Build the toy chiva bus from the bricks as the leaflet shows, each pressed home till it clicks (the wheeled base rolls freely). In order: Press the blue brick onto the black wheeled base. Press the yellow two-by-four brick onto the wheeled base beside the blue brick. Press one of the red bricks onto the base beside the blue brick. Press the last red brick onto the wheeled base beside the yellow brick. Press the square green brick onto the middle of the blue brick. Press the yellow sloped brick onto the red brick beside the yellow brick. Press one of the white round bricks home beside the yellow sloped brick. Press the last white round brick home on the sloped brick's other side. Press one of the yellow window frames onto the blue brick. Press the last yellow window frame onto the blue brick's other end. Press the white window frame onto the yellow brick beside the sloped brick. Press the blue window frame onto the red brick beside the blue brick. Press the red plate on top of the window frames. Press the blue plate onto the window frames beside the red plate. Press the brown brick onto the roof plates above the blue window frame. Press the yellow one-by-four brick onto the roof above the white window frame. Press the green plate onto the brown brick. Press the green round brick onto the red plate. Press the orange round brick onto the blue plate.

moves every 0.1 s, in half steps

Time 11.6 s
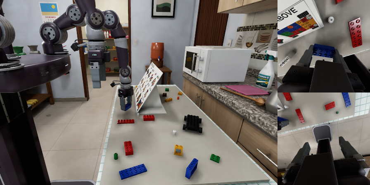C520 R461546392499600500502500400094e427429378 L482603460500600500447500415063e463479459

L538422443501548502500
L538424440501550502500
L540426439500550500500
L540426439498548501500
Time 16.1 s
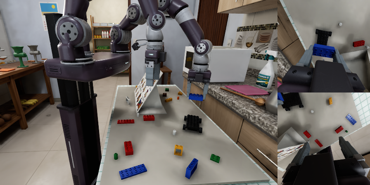C520 R515546399499600500464500407094e479429398 L571571416500600501407500536063e531464444

L504588505500498500500
L502596506
L502592506499498498500
L501576504
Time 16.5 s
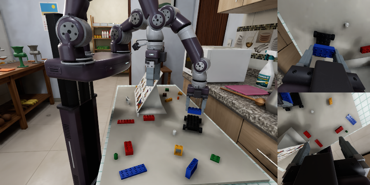C520 R515546399499600500464500407094e479429398 L572591417499600501406499535063e536480441

L503554503
L500526503
L498506501
hold
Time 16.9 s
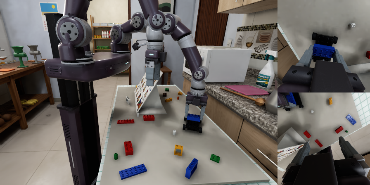C520 R515546399499600500464500407094e479429398 L572599417500600500406500535063e537486441

hold
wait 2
L500498503
hold
L498498501
